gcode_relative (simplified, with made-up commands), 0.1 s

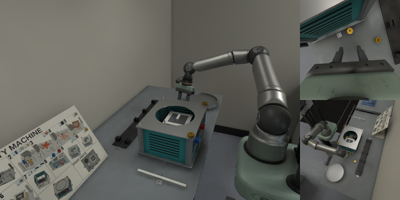R 488 -247 107, 8 30 -95, 96 -28 0, 43. Base. Camera 181 789 671, 41 -80 -44, -90 -44 -5

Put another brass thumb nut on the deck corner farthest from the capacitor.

G91 G1 X6.8 Y12.8 Z-9.1 A0.2 B0.1 C5.0 S43.2
